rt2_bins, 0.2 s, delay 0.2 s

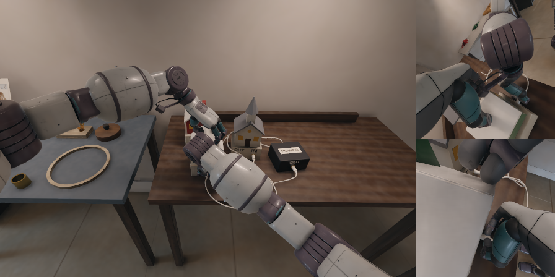R 683 -42 24, 31 36 -88, -11 -90 -41, 0, tips 22 43 133, 27 69 136, 9 56 78. L 734 -49 204, 20 -10 -97, 48 87 1, 56, tips 13 -18 152, 27 -97 155, 6 -92 154. Base. Camera 130 -6 702, 76 -6 -64, -8 -100 0

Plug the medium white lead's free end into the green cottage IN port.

0 126 128 128 128 128 128 255 128 128 128 128 128 128 128 128 128 128 128 128 128 128 128 167 128 128 128 128 128 128 128 128 128 128 128 128
